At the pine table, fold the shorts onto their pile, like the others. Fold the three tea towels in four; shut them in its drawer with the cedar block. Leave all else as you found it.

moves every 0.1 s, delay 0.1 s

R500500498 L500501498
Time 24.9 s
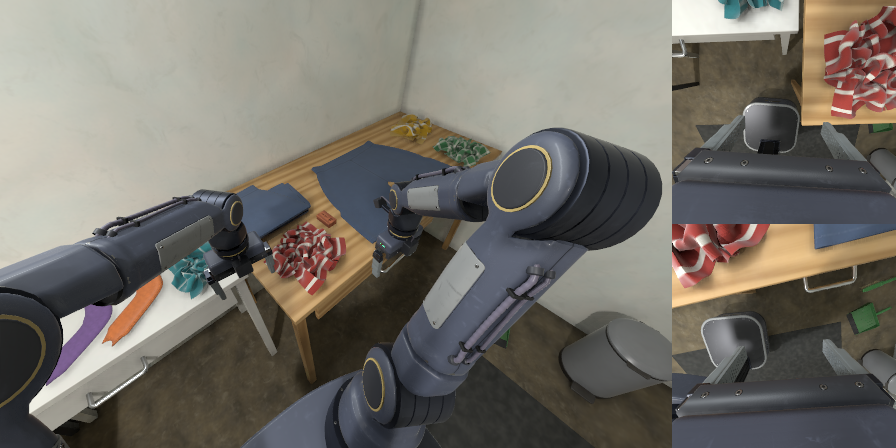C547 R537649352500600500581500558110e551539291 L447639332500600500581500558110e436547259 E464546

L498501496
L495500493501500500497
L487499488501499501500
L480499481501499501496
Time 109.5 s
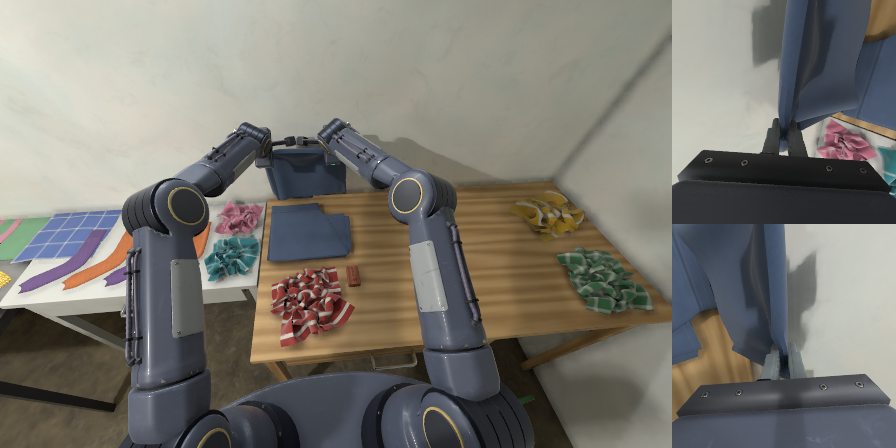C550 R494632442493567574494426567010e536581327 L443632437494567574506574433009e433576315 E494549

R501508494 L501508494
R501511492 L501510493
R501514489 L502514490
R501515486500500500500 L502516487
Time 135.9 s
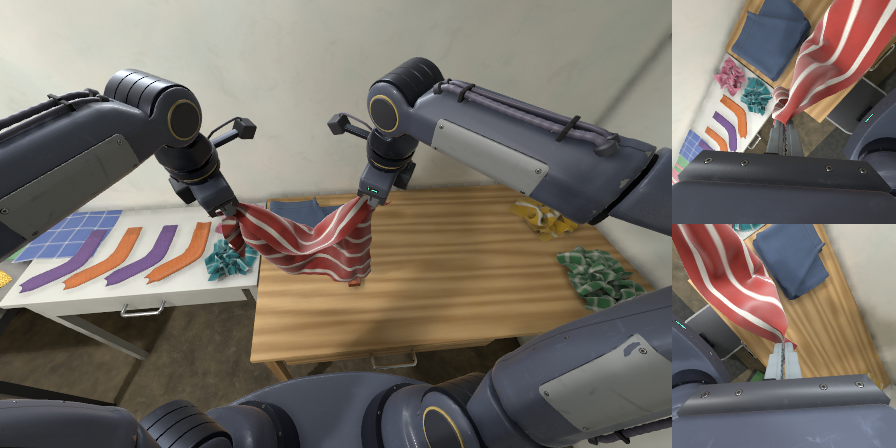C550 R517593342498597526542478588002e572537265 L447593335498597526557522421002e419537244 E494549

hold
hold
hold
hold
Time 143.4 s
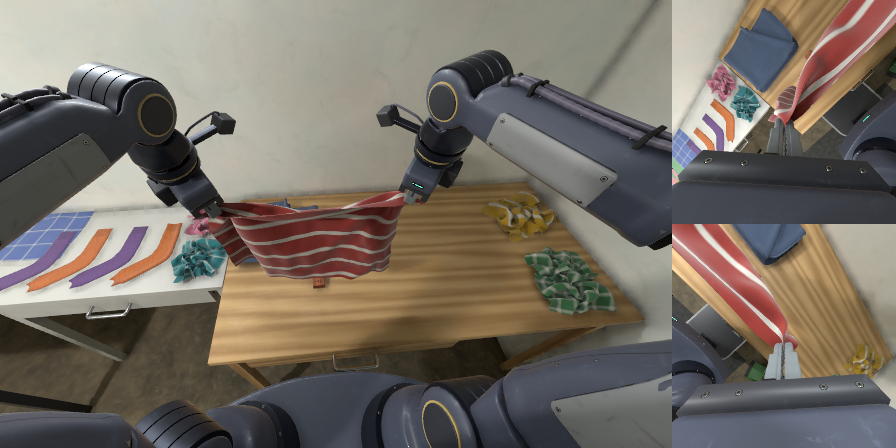C550 R534590341498597525550479584002e575537254 L442590332497597526564522427002e417537240 E494549

B497433499
B497439499
B498446499
B498454499
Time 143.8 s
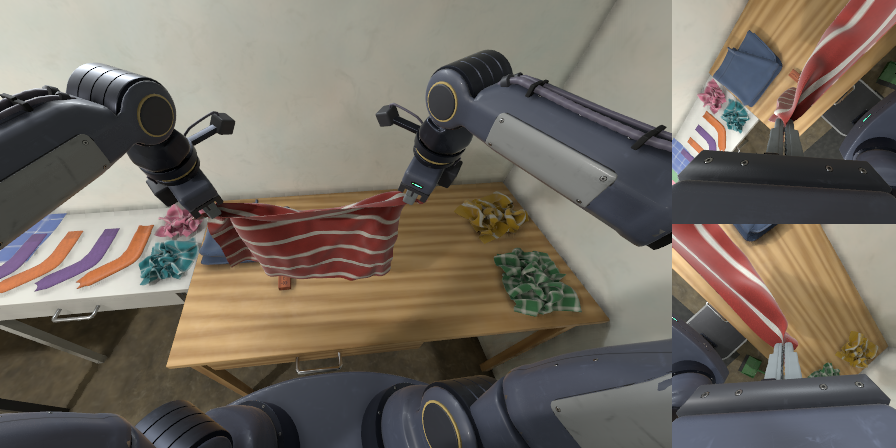C550 R534590341497597525550479584002e574537254 L442590332497597526564522427002e416537240 E494549

B499464500
B499476500
B500488500
hold
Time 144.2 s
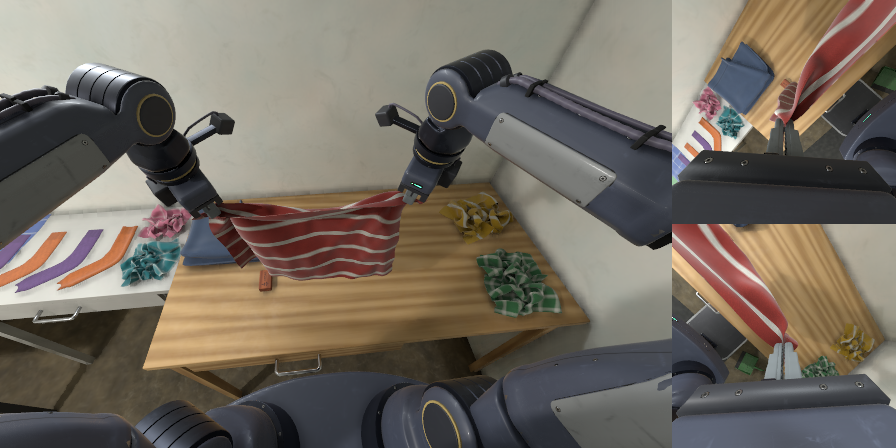C550 R534590341497597525550479584002e574537254 L441590332497597526564522427002e416537240 E494549

hold
hold
hold
R501501498 L501501498
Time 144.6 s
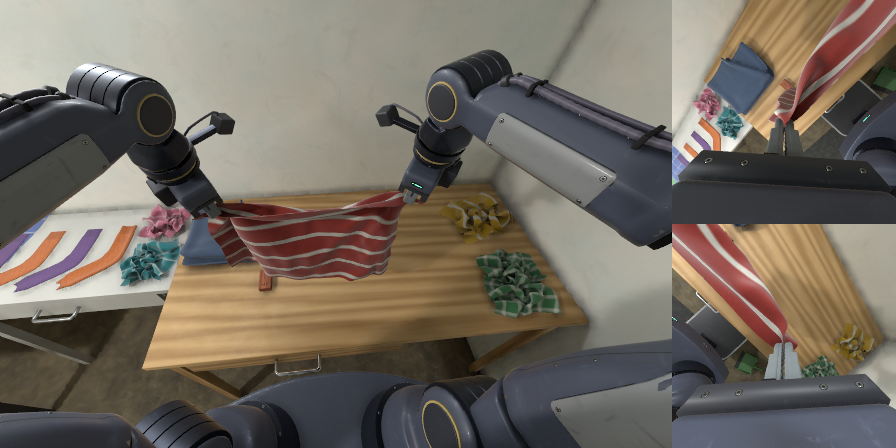C550 R534590341498597526550479584002e575537254 L442590332497597526564521427002e417537240 E494549

hold
hold
hold
hold
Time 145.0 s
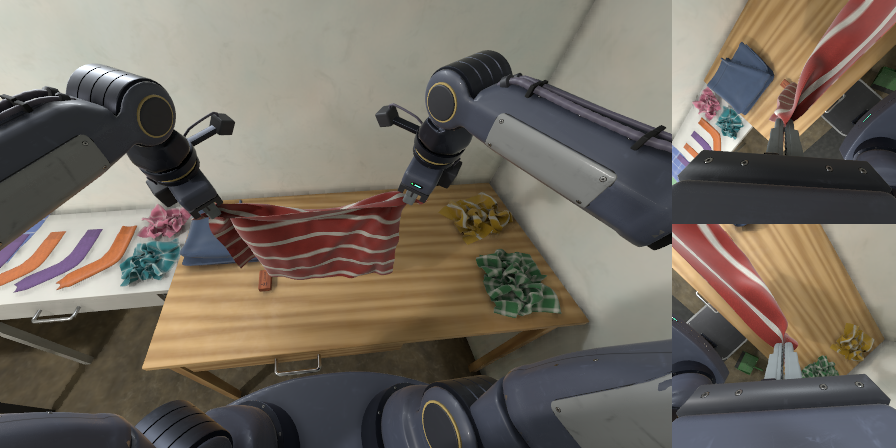C550 R534590341498597526550479584002e575537254 L442591332497597526564522427002e417538240 E494549

hold
hold
hold
R504501497 L504501497
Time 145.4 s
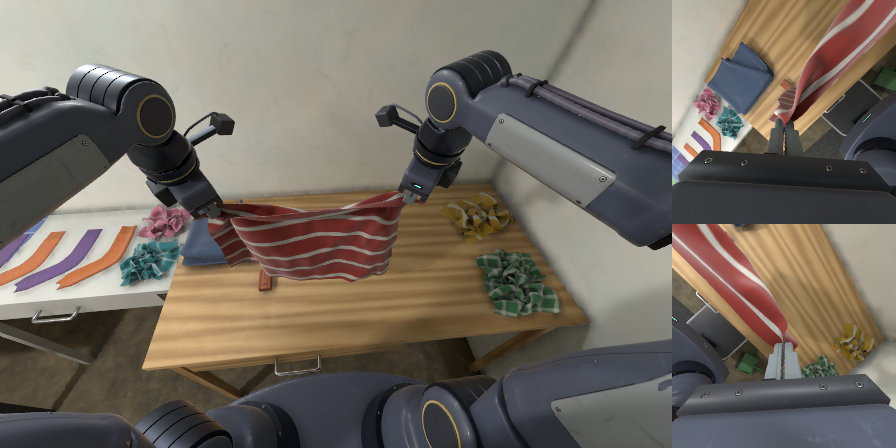C550 R534590341498597525550479584002e575537254 L442591332497597526564522427002e417538240 E494549

R509502494499500500500 L509502494499500500500
R517504490498500500500 L517503490
R524506486498500500500 L524505486498500500500
R531508483497500500500 L530508482497500500500
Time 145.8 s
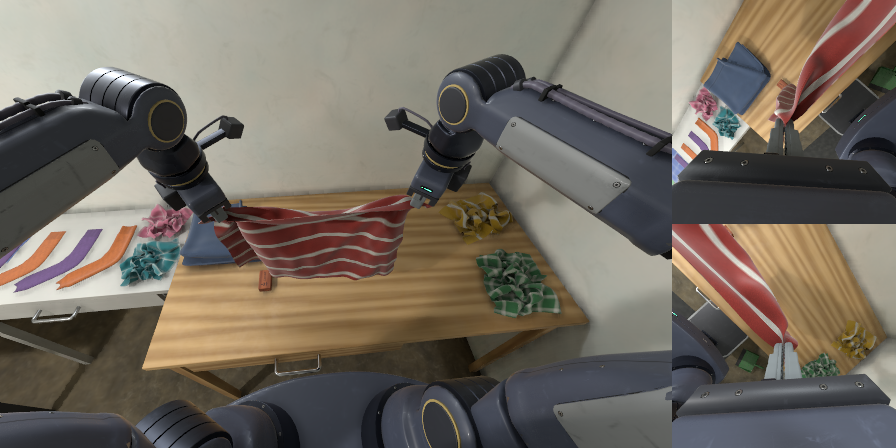C550 R540592337498597524550481584002e576538249 L448592329497597524565520426002e417537240 E494549

R535511480496500499500 L533511479496500499500
R534514479496500499500 L533514478496500499500
R533516478496500499500 L532517477495500499500
R531519477495500499500 L530519477495500499500
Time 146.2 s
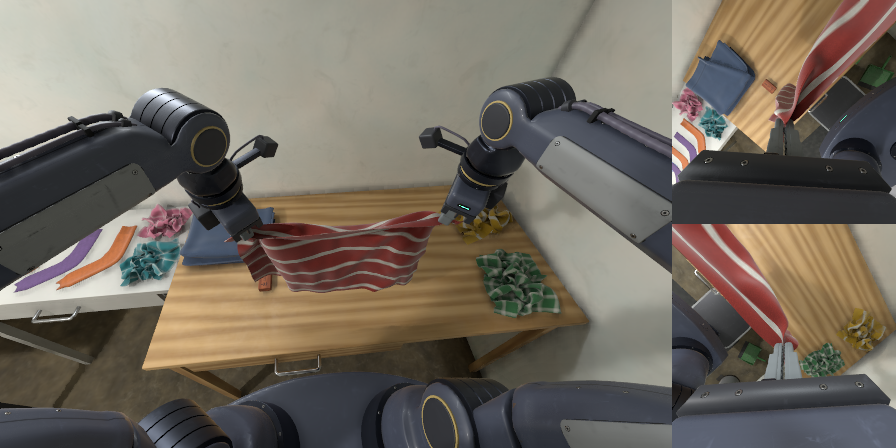C550 R552596331498598519550484585002e575538242 L459596322498598520565516426002e418537241 E494549

R528522477495500499500 L528521476495500499500
R524525475495500499500 L524525474495500499500
R519527474495500500500 L518527473495500499500
R512527474495500500500 L511528474495500499500
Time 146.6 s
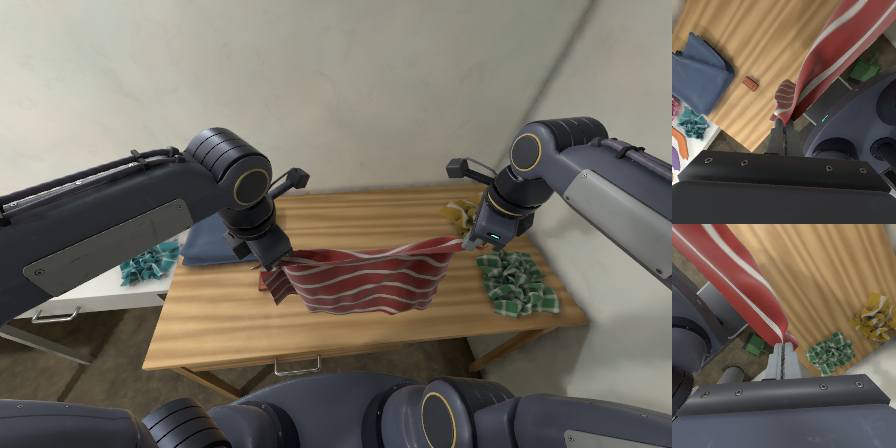C550 R563607320499599511549491587002e574539233 L470607311499599512565510425002e419537244 E494549

R506527476495500499500 L506527476495500500500
R503525478495500499500 L503526478495500499500
R502525480496500499500 L502525480496500499500
R502525482497500500500 L501525482496500499500
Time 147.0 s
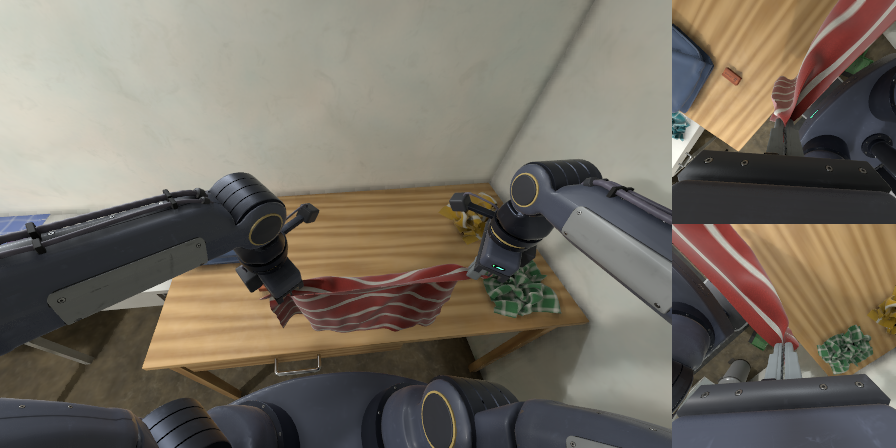C550 R565618312499600505549496587002e573540230 L472617303499600505565504424002e419537244 E494549

R501525485497500500500 L501525485497500500500
R501526490497500500500 L501527490497500500500
R500526495497500499500 L500526495497500500500
R500524503 L499524503
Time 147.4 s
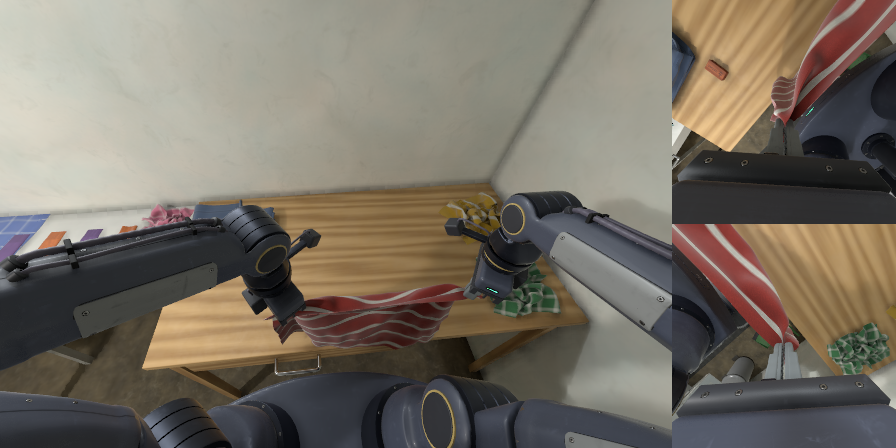C550 R566628308500600500549500587002e573539232 L473628299499600501565501424002e421536247 E494549

R499519510 L499519510
R498517515 L498518515
R498516518 L498516518
R497516520 L497516520
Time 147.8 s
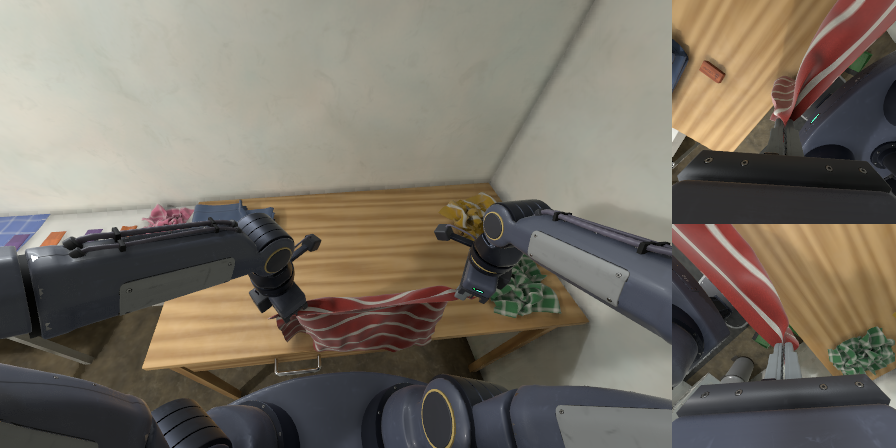C550 R565636314500600500549500587002e574538243 L472635305499600500565500424002e425536254 E494549

R497515522 L497515522
R497514524 L497514524
R497513525 L497513525
R497513525 L497513525
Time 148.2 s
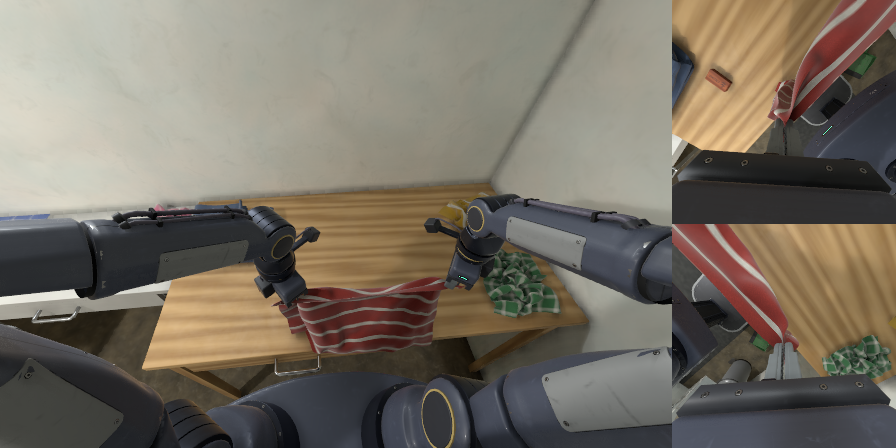C550 R564641324500600500549500587002e575538257 L471641315499600500565500424002e429537264 E494549

R497513525 L497513525
R497513525 L497514524
R497513524501500500500 L497514524502500500500
R497514524502500500500 L497514524
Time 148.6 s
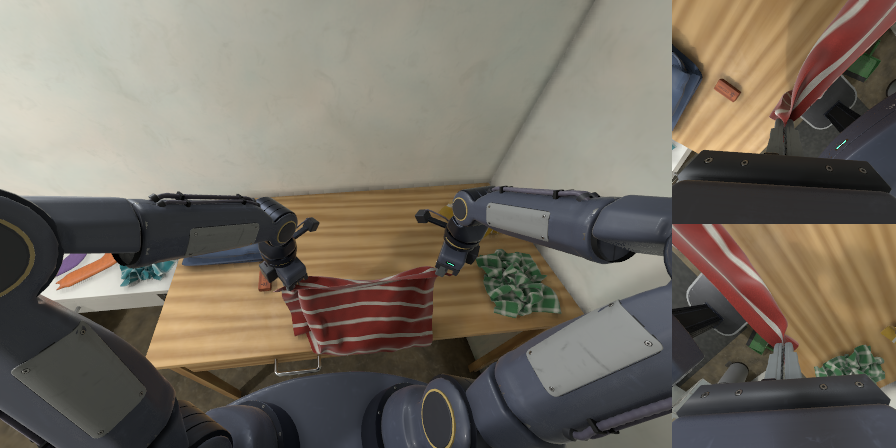C550 R563647334500600500549500587002e575540270 L470647325499600500565501424002e433539273 E494549

R497515523 L497515524502500500500
R497515524502500501500 L497516524502500500500
R498515524503500501500 L497515524502501500500
R498514524 L497514524502500500500
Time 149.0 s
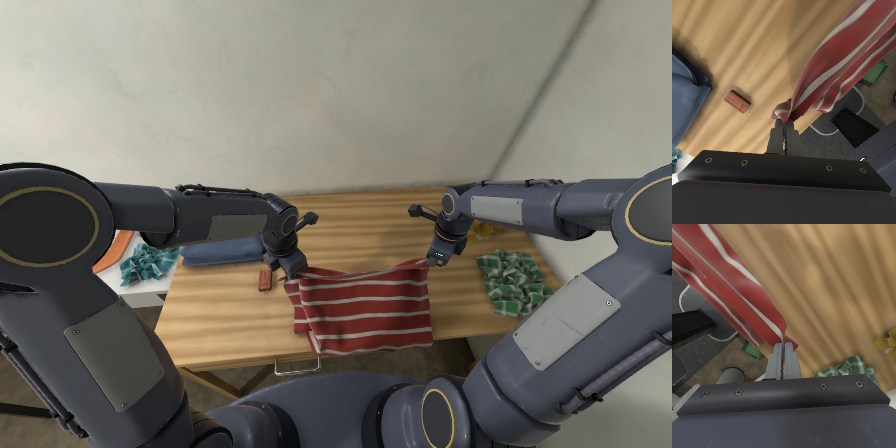C550 R562653345499600503549498587002e575543281 L469653336499600503565502424002e436543281 E494549

R497514524502501500500 L497514524503500500500
R497514525502500500500 L497514525503500500500
R497513525503500500500 L497513524503500500500
R497513525504500500500 L497514525503500500500
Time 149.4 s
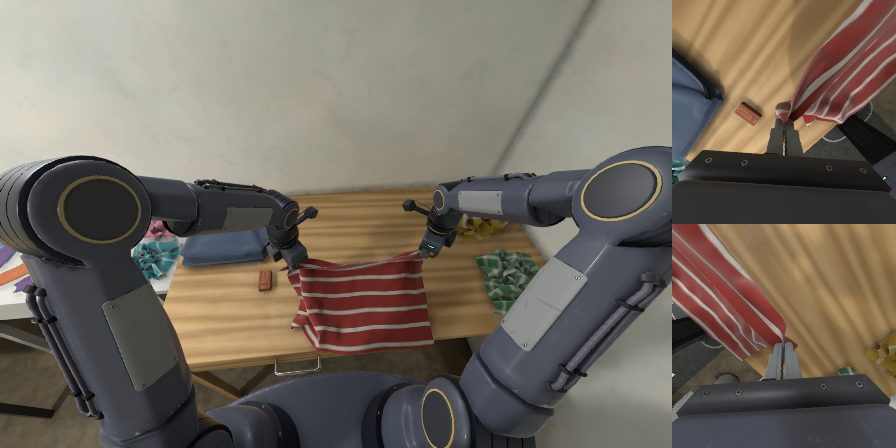C550 R561659356499600505549496587002e574548291 L468658347499600506565505424002e438547289 E494549

R497513525504500500500 L497513525504500500500
R497513526504500500500 L496513526504500501500
R497512526504500500500 L496512526504500501500
R497510523503500500500 L497510523503500500500
